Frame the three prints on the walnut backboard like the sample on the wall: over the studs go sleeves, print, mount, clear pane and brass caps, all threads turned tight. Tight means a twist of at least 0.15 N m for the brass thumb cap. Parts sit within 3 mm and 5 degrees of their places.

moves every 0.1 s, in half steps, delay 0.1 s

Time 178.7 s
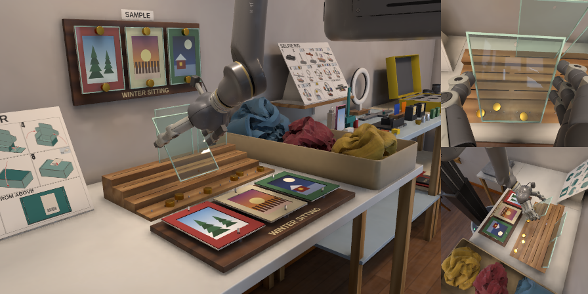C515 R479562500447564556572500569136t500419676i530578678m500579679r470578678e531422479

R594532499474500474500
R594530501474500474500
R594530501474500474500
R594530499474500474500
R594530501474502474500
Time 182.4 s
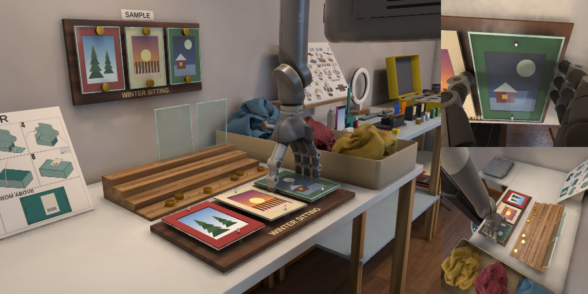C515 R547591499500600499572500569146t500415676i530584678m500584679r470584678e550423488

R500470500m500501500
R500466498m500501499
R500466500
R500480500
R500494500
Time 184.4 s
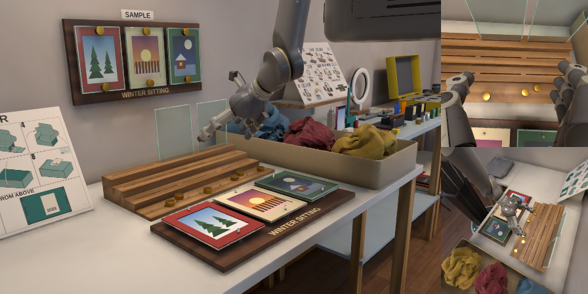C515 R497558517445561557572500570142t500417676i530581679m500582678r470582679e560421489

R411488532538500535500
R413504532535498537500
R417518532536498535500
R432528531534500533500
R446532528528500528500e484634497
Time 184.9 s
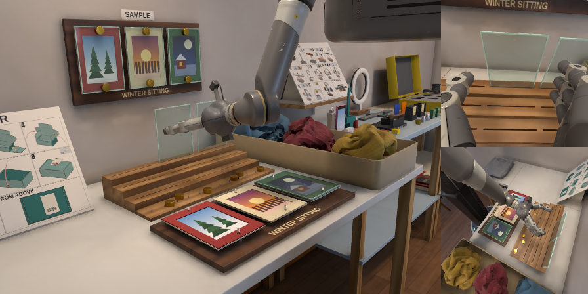C515 R473559526431520570571500570142t500417676i530581679m500582678r470582679e560456495

R466528520521500520500
R481520511511500511500
R494510506506500506500
hold
hold
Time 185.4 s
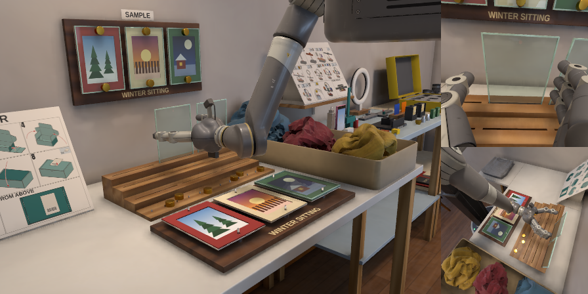C515 R468563529430505571571500570142t500417676i530581679m500582678r470582679e558470494

hold
R498502504
R493502508
R489502513
R485500517
R483500517
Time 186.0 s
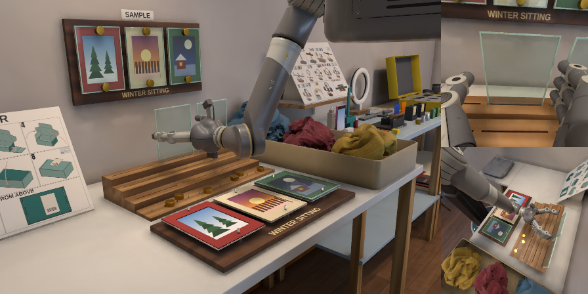C515 R466563532430505571571500570142t500417676i530581679m500582678r470582679e556471493

R485502517
R489502515
R493500514
R495500512
R495500510500500498500
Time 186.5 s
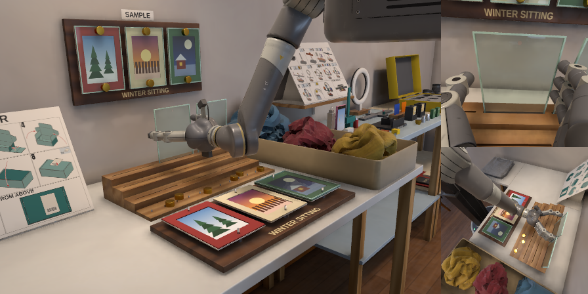C515 R463564536430505571571500570142t500417676i530582679m500582678r470582678e554471493

R498500506
R500500504
R500500502
hold
hold
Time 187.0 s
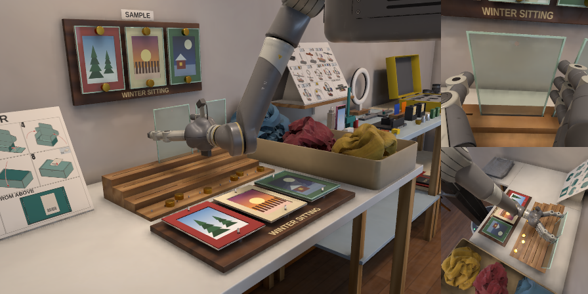C515 R463564537430506571571500570142t500417676i530582679m500582678r470582679e553470493

Rt500505500i500496499m500495500r500496499
hold
Ri500496500m500495500r500496500
R500500500t500501501i500500501m500500501r500500501
Rt500504502i500498501m500498501r500498501
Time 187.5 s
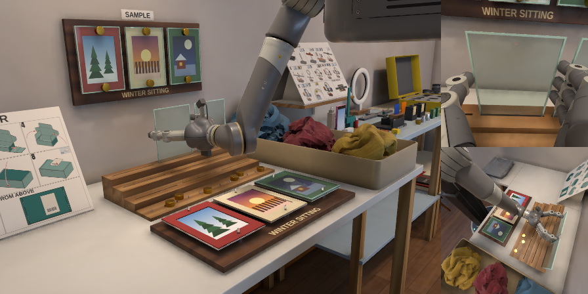C515 R463564537430506571571500570137t500418675i530579678m500579678r470579678e553470493

Rt500508503i500496501m500496501r500497501
R500498500r500496501
R500494500t500509502i500495501m500495501r500496501
R500482500r500495501
R498464502
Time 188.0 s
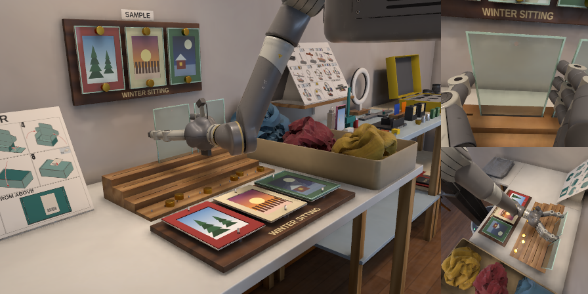C515 R463562537430506571571500570136t500419676i530579678m500578678r470579678e553469493

R502452498498500498500
R511448489494500496500
R526454474489500489500
R543470457481500483500e514404501
R550490446476500478500e506406494
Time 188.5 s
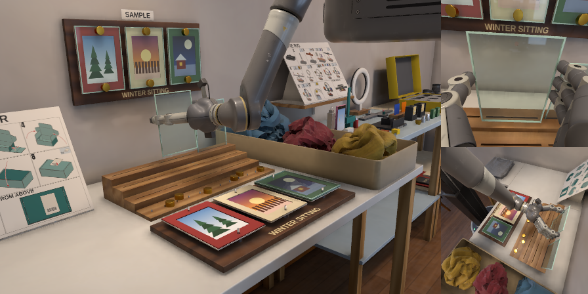C515 R468550532431518570571500570136t500419676i530579678m500578678r470578678e557449495

R550510442474502474500e501420490
R548524441474502474500e491432485
R546530443474500474500e483438483
R544534445472500472500e483444483
R542534445472500472500e479448480
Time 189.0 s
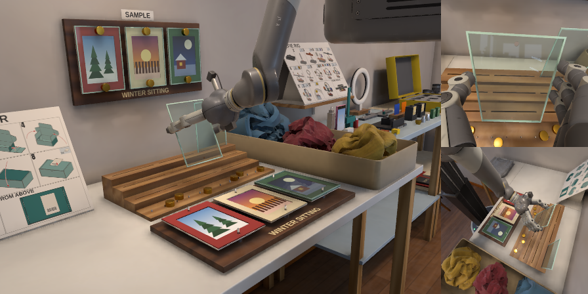C515 R482557516440551562572500570136t500419676i530579678m500578678r470578678e555430491

R544536445472500474500e474452478
R544534445472500474500e470454476
R542534445472500472500e470458476
R542534445472502472500e470464476
R542534445472502472500
